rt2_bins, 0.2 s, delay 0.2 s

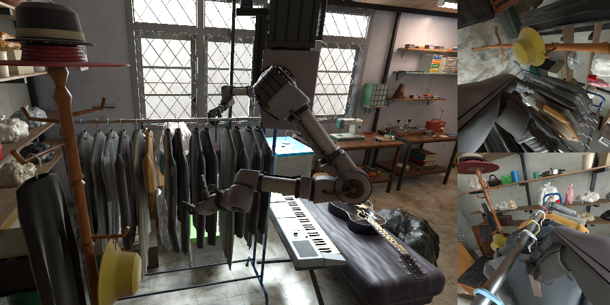R 381 -540 1331, -23 66 -72, 92 38 6, 0, tips 15 39 124, 21 52 126, 5 53 125, -12 43 56, -28 40 50. L 296 185 1243, 64 -76 15, -46 -21 86, 96, tips 15 12 123, 26 -105 124, 5 -106 125, -16 -106 122, -40 -102 103. Base. Camera 37 1026 1702, 15 -93 -33, -98 -17 3

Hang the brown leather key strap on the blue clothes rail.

0 125 133 121 128 128 127 255 128 128 128 128 128 128 128 128 128 128 128 128 128 128 128 128 128 128 128 128 128 0 128 128 128 128 128 128 128 128 128 128 128 128 128 128 128 128 128 128
